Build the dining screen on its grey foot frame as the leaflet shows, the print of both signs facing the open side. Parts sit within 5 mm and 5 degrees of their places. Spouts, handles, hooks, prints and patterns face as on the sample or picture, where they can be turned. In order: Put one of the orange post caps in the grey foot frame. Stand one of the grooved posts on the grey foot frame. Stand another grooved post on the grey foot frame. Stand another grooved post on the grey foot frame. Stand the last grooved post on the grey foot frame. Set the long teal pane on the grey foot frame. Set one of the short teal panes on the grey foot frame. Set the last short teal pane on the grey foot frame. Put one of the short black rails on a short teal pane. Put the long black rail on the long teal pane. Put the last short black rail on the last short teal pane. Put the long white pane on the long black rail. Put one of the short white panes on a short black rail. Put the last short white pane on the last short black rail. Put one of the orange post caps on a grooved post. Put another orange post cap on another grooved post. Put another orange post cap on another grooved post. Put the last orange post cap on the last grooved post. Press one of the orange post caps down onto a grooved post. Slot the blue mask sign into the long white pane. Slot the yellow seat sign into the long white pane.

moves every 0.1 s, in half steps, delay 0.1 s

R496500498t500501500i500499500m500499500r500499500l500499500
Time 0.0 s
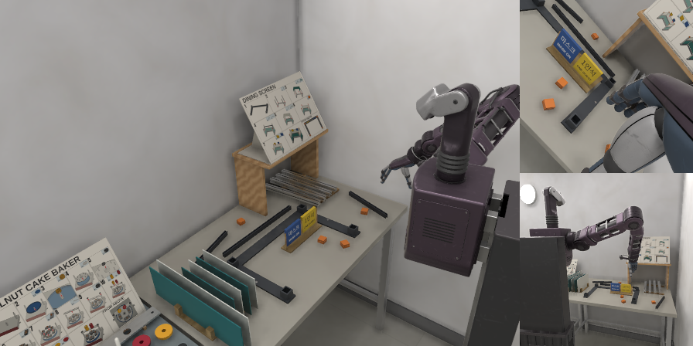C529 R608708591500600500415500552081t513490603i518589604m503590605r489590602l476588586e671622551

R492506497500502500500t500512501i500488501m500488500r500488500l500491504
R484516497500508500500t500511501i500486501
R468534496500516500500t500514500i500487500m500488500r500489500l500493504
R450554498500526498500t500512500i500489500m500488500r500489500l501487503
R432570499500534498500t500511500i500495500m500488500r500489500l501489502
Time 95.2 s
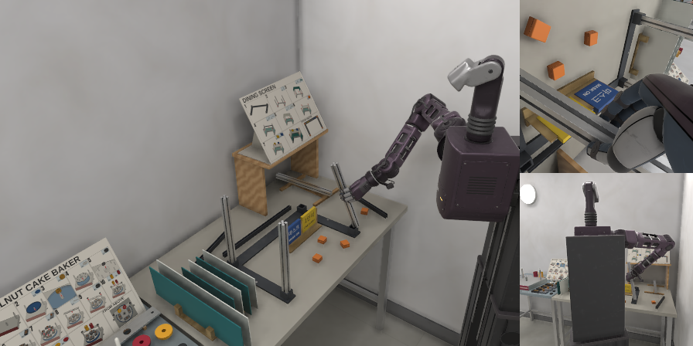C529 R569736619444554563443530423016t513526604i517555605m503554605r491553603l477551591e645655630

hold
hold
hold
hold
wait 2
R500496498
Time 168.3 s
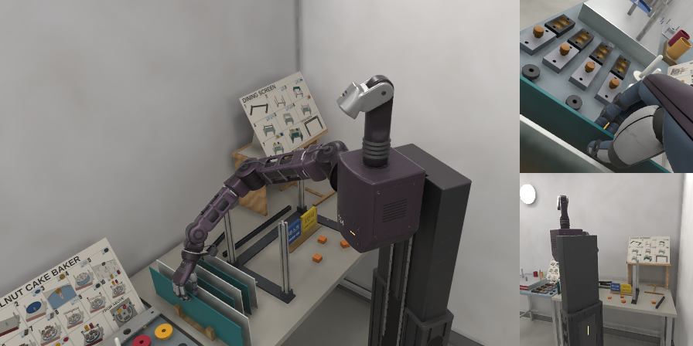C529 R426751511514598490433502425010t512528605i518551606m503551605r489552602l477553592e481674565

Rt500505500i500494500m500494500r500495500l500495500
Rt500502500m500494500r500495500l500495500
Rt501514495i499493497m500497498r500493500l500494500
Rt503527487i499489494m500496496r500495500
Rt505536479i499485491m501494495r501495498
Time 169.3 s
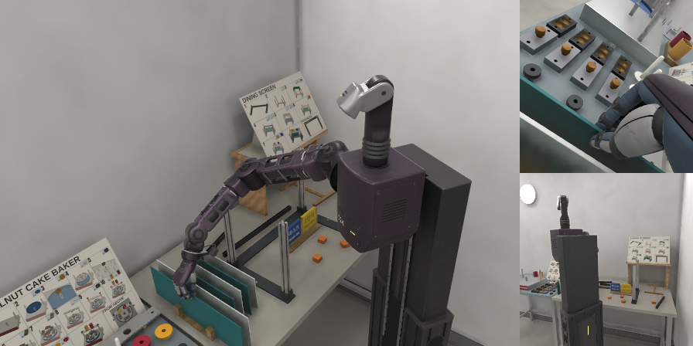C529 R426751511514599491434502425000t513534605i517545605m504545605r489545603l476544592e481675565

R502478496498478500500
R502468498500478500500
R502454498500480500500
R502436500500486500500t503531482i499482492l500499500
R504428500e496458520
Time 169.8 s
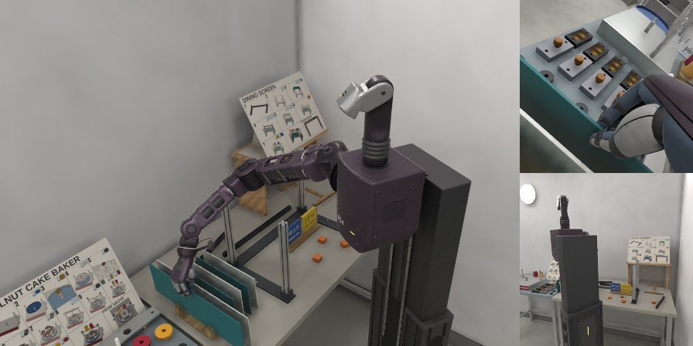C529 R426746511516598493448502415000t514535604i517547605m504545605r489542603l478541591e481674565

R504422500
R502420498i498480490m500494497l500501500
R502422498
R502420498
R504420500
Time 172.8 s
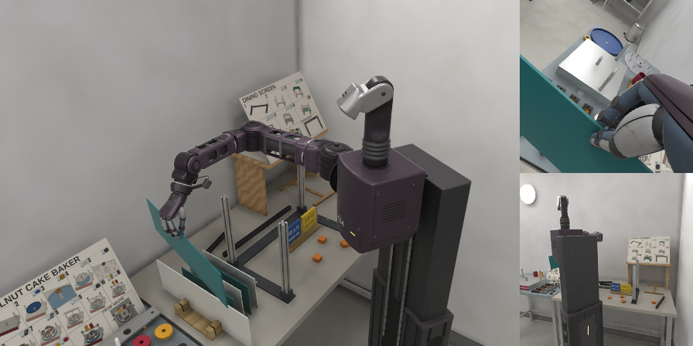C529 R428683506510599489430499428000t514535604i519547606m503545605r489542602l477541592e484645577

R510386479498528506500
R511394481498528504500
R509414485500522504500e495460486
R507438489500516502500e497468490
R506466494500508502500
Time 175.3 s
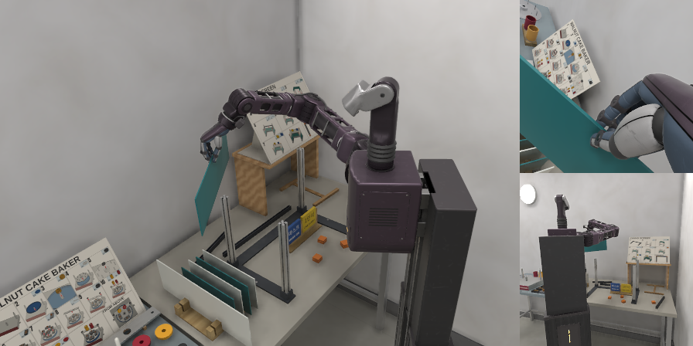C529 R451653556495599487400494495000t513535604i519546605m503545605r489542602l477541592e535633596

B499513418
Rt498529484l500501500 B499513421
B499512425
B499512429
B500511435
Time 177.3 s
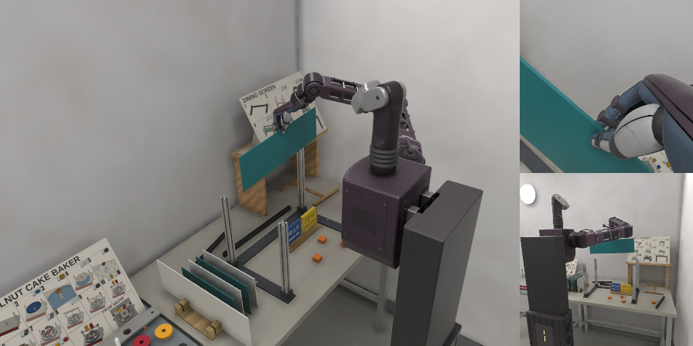C529 R506654601488599492414494551000t513535605i519546605m503545605r490542602l477541592e595633588

R452534558i498480490r500495497
R453536566
R459534567
R466528559
R477520542
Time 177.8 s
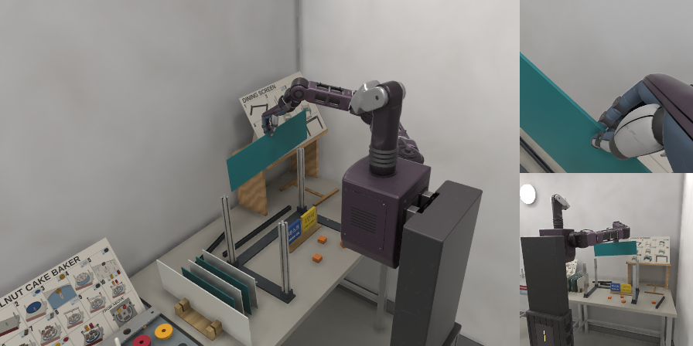C529 R497661613489599492413494550000t512535604i516547605m503545605r490542601l477541592e584637589

R486512525
R493504511
hold
hold
hold
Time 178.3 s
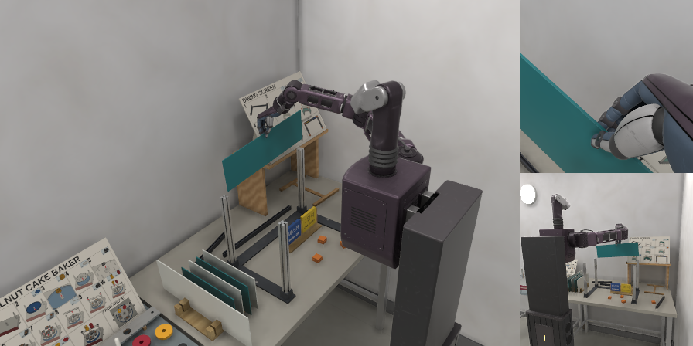C529 R492666622489599493414494550000t512535604i516547605m503545605r490542601l477541592e579639589

hold
hold
R502494496
Rr500497498
hold
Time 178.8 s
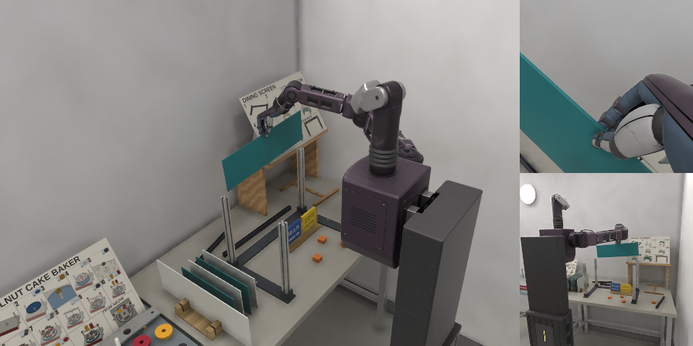C529 R493666622488599493414494550000t512535604i516547605m503545605r490542601l477541592e579639589

R500496496
hold
hold
R496504498498500500500
R492512501496498500500
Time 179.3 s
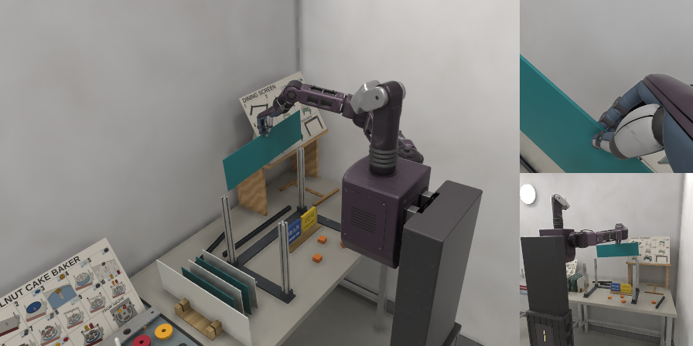C529 R492665622488599493414494550000t512535604i516547605m503545605r489542601l477541592e579638589

R490518501496498500500
R494520498e496504500
R496518494
R497516492
R497510490
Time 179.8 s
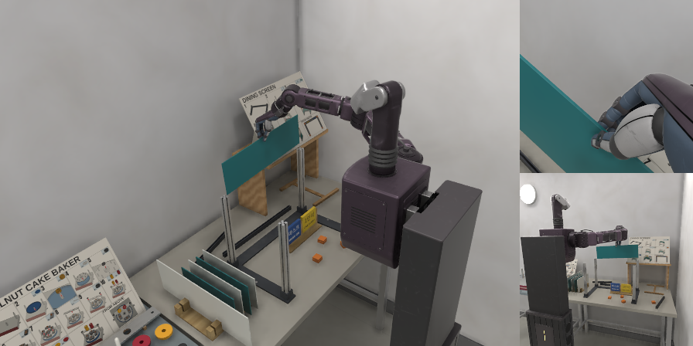C529 R491670623488599490413495549000t512535604i516547605m503545605r489542601l477541592e577640589

R497504490
R495500490
R495498490
R497498488500500500500
R499496488
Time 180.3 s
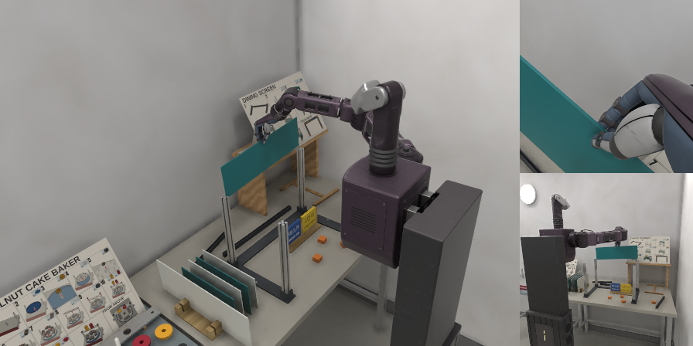C529 R490672621488599490413495549000t512535604i516547605m503545605r489542601l477541592e577641589

R503496488
R505496488
R505496488
R505496488
R505498486r501497499
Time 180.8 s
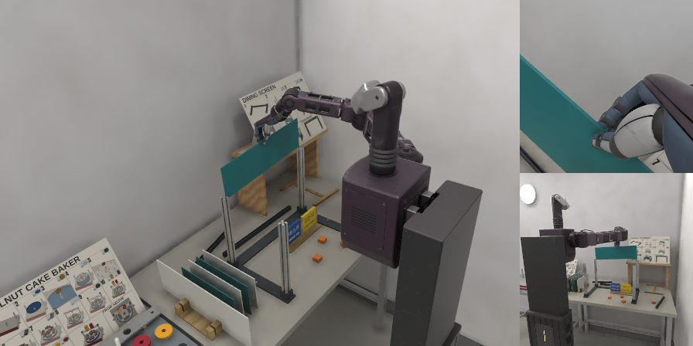C529 R490672619488599490413495549000t512535604i516547605m503545605r489542601l477541592e578641590

R503498486
R501498488
R499498490
R495498492
R494500494498500500500
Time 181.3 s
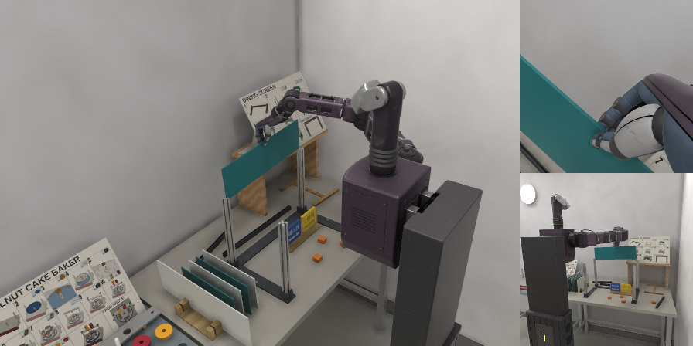C529 R490672617488599490413495549000t512535604i516547605m503545605r489542602l477541592e579641590

R496502496498500502500
R500508500496500504500
R504508502
R506508502496500502500
R504504498
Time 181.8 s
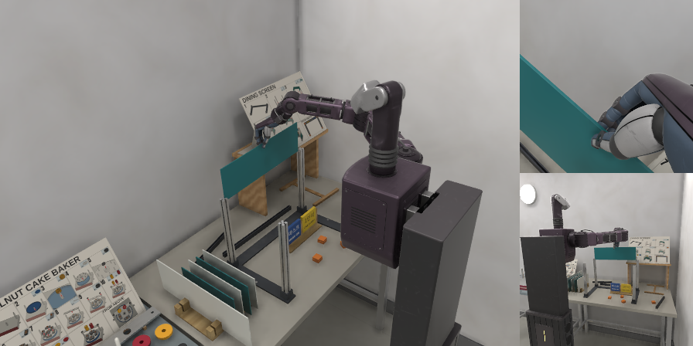C529 R490674618486598488413494550000t512535604i516547605m503545605r489542602l477541592e579642590

hold
hold
hold
hold
hold
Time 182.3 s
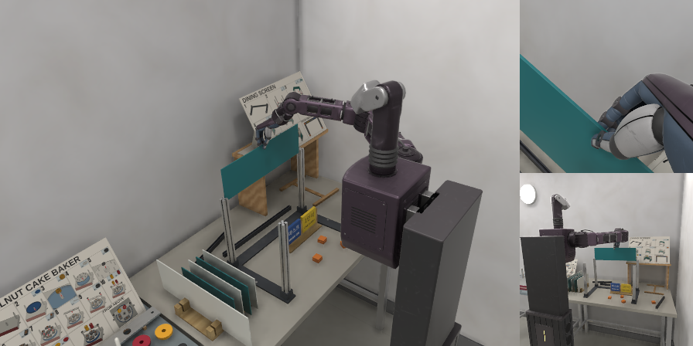C529 R490675618486598487413494550000t512535604i516547605m503545605r489542602l477541592e579643590

R502498498
hold
R504500500
R504500500500502502500
R504500500
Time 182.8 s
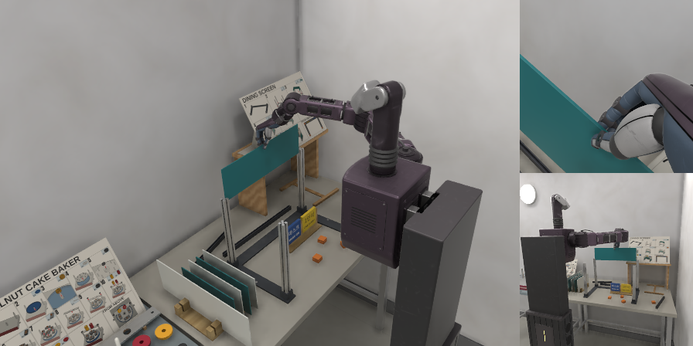C529 R490675618486598487413494550000t512535604i516547605m503545605r489542602l477541592e579643590

R504500500500502500500
R504500502
R502502502
R500504502
R498506502
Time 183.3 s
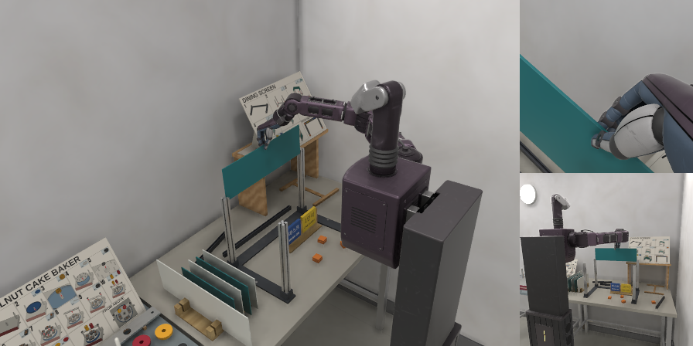C529 R491676619486598487414494551000t512535604i516547605m503545605r489542602l477541592e580643590

R498506502
R496508502
R496508502
R496508500
R498508500
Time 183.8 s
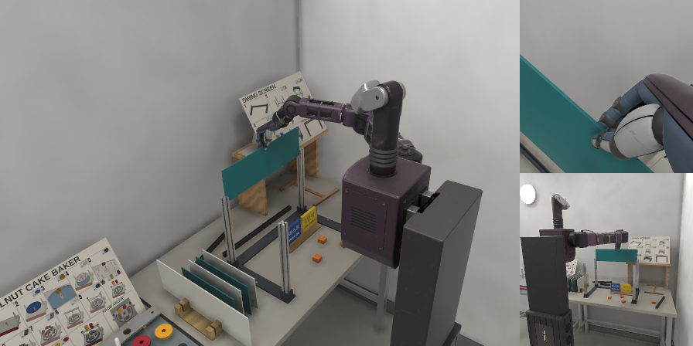C529 R490679621486598487414494551000t512535604i516547605m503545605r489542602l477541592e579645590

R502512496i500479489r500498499
R505516492
R509518489
R509518489
R509518491
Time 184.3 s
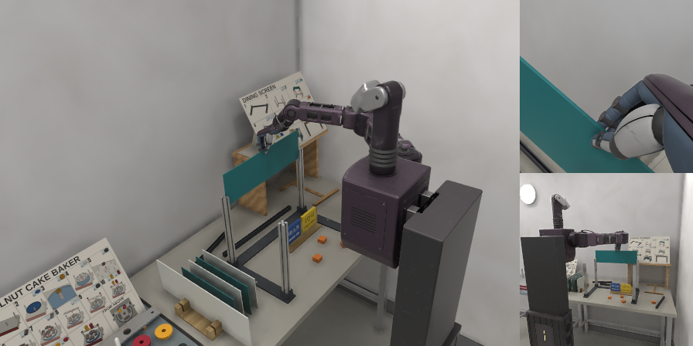C529 R491683621486598487414494551000t512535604i517546605m503545605r489543602l477541592e580647590

R509520491
R506530494498500500500e510510499
R502542496e500514500
R498550498e498520498
R496556498e494524498
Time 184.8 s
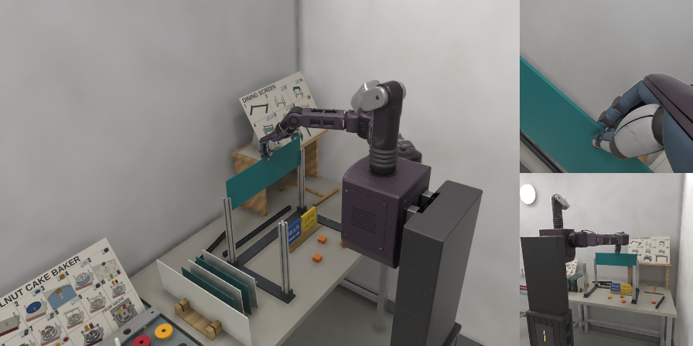C529 R492690620485598486414494551000t512535604i517546605m503545605r489543602l477541592e581649590

R496554498e492522499
R496554498
R498544498
R498534498
R500516496
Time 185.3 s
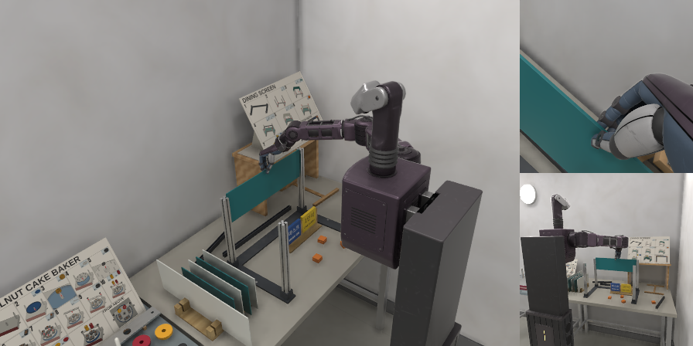C529 R491704620486598486414495551000t512535604i517546605m503545605r489543602l477541592e579655589

hold
hold
hold
R500510498
R500526498
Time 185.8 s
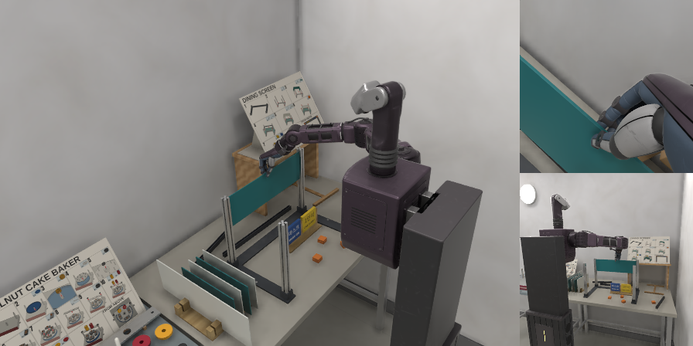C529 R491707620486598486414495551000t512535604i517546605m503545605r489543602l477541592e579656589

R500548496
R502562496502500500500
R502570496
R502574496
R500574496
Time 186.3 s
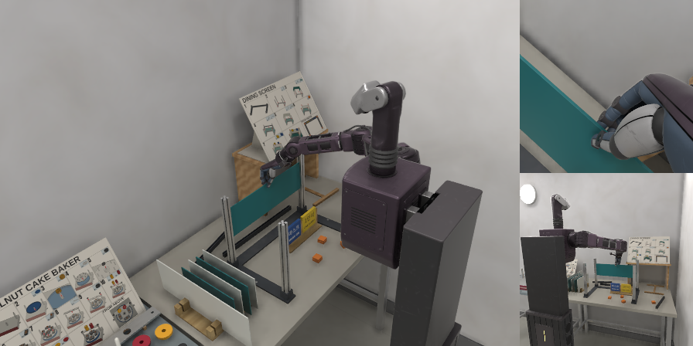C529 R491721620486598486414494551000t512535604i517546605m503545605r489543602l477541592e577662588

R500572496
R500570496500502500500
R502568496e475534486
R502556496
R500538496
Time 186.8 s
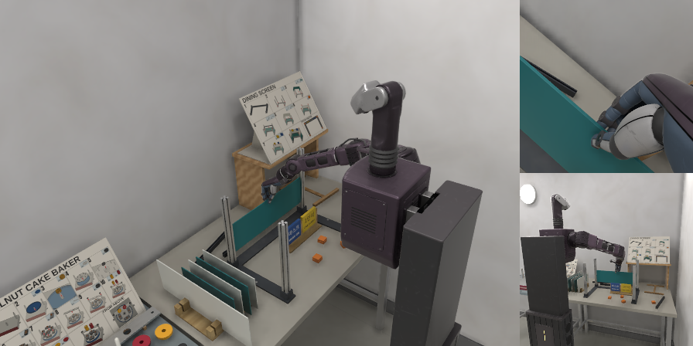C529 R491739620486598486415495552000t512535604i517546605m503545605r489543602l477541592e573672585

R500522494
R500514494
R500510496
R500506496
hold
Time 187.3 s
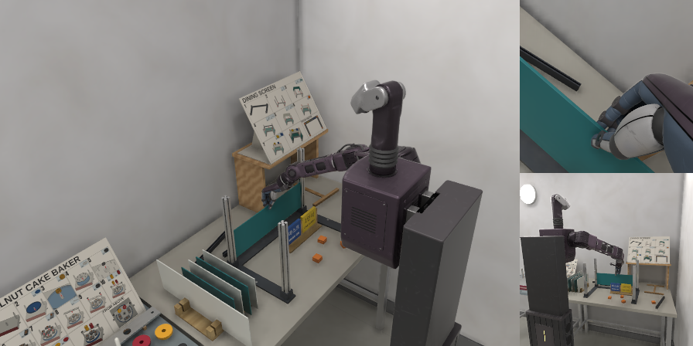C529 R491745620485598486415495552000t512535604i517546605m503545605r489543602l477541592e570676583

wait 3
Rt499515494i500489496m501497499r500499500
Rt500501500i500499500m500499500r500500501
Rt500498500i500502500m500502500r500502500l500502500
R500502496t499496500i500504500m499504500r500504500l499504500
Rt499492499i500508500m500508500r500507500l499512501
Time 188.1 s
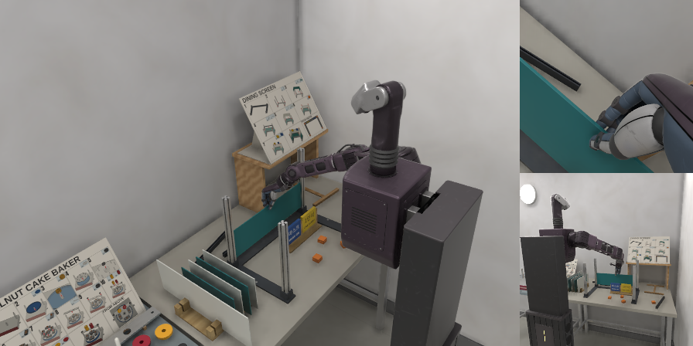C529 R491744620486598486415495552001t513533605i517548606m503545605r489543602l478541592e569676582

Rt500492499i500507499r500507500l500511500
Rt500495500i500502500m501504500r500506500
Rt501499500i500499500l500504499
Rr501502500l500502500
hold
